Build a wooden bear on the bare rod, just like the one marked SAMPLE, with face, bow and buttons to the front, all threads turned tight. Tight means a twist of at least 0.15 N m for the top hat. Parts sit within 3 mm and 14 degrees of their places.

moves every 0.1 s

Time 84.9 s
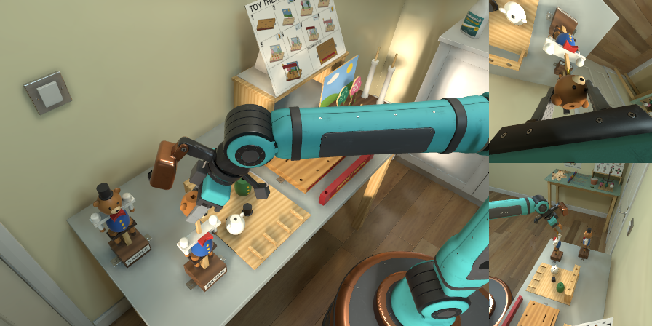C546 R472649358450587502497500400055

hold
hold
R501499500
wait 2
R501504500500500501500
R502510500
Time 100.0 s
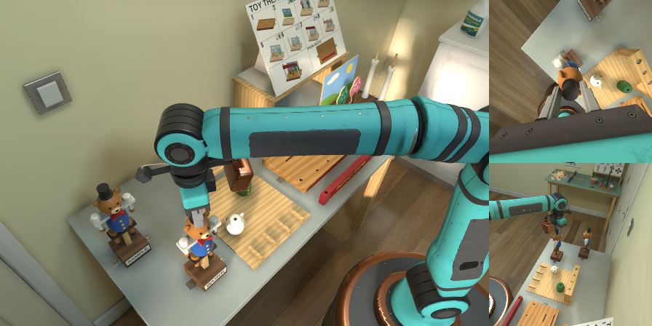C546 R474658358500600500466500594036

R502499500500447500500
R502499499500435500500
R501498499500430500500
R501498499500428501500
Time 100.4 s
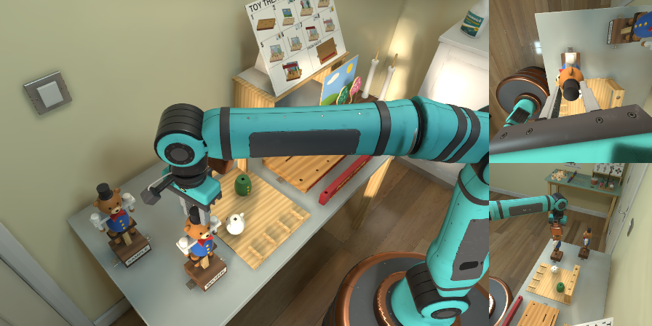C546 R474658358500600500412500548036

R501498500500428501500
R502499500500428501500
R502498500500428500500
R502499500500428500500
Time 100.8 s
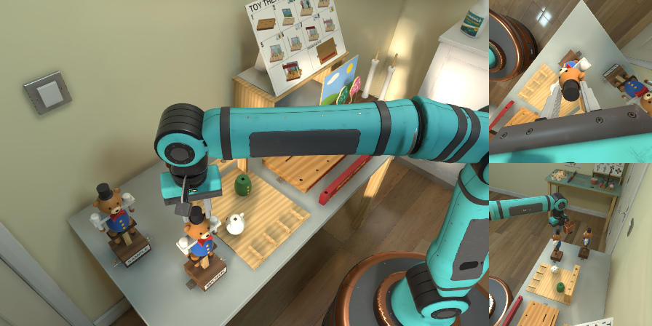C546 R474658358500600500402500478036

R501498500500428501500
R501499500500429501500
R502498500500429501500
R502499500500429501500
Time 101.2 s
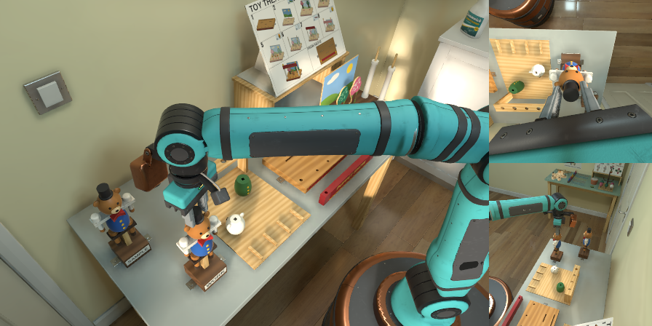C546 R474658358500600500459500409036

R502498500500428500500
R501498500500428500500
R501498500500428500500
R501499500500428500500
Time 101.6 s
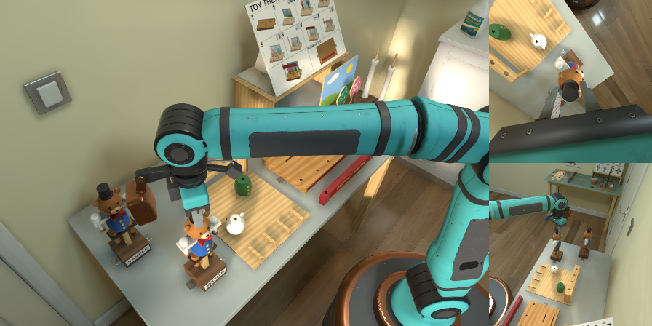C546 R474658358500600500539500408036

R502499500500428500500
R501499500500428500500
R501498500500429500500
R501498500500429500500
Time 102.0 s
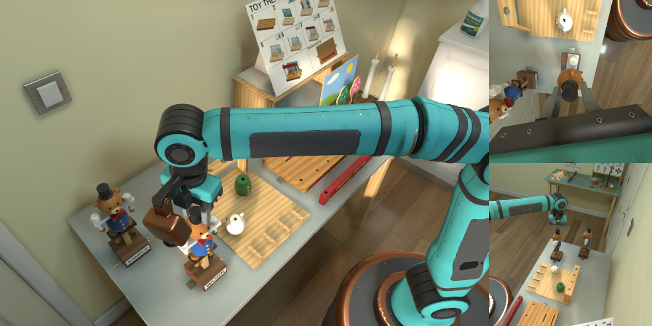C546 R474658358500600500594500466036

R501498500500429500500
R502499499500428500500
R501499499500428500500
R501499500500428500500
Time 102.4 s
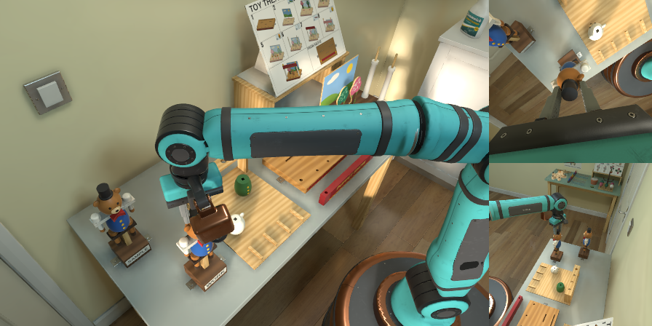C546 R474658358499600500589500546036

R501498500500432500500
R501498500500451500500
hold
hold
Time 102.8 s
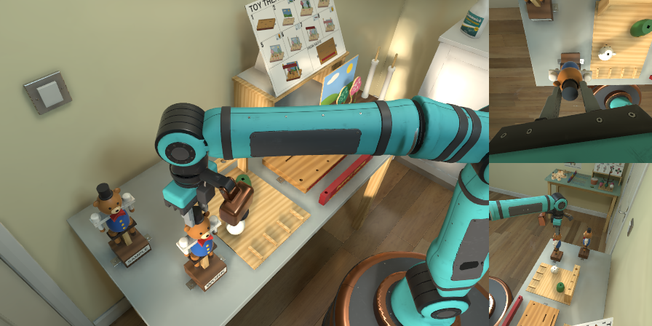C546 R474657358499600500554501584036

R502499500
hold
hold
R501499500500500500464
hold
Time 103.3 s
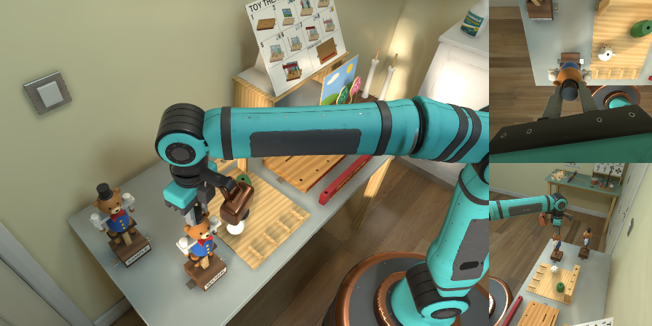C546 R474658358500600500553500585028

hold
hold
R502499499500512500500
R502499499500532500500
R502498500500552500500
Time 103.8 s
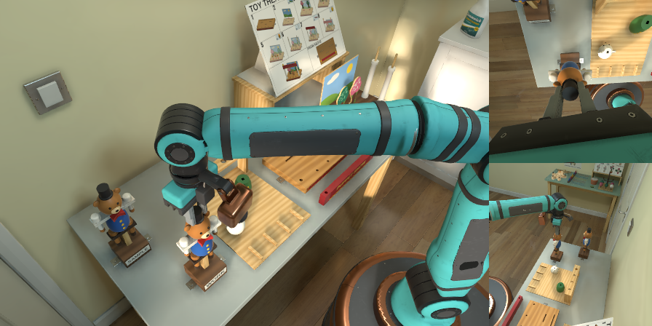C546 R474658358500600500562500578027

R501498500500564500500
R501498500500567500500
R501498500500568500500
R502498500500568500500
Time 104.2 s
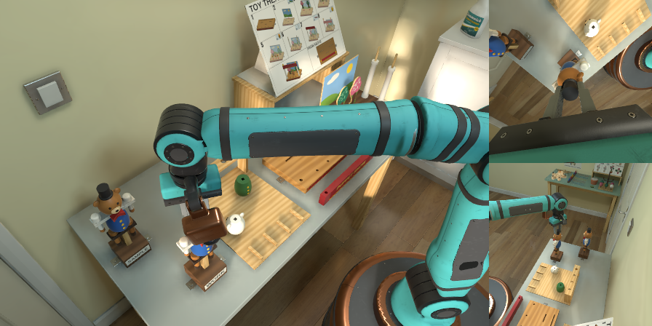C546 R474658358500600500599500515027

R502498500500569500500
R502498500500568500500
R502498500500568501500
R502498500500568501500
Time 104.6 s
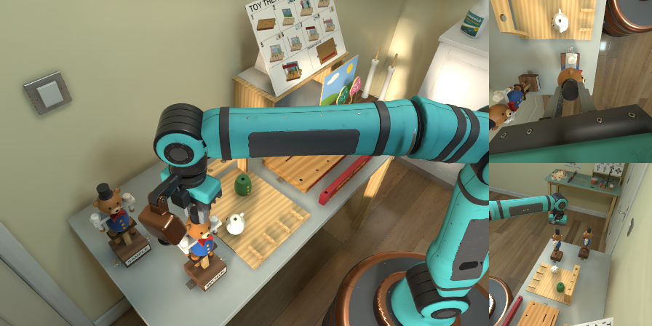C546 R474658358500600500581500441027

R502498500500569500500
R501498500500569500500
R501498500500568500500
R502498500500568500500
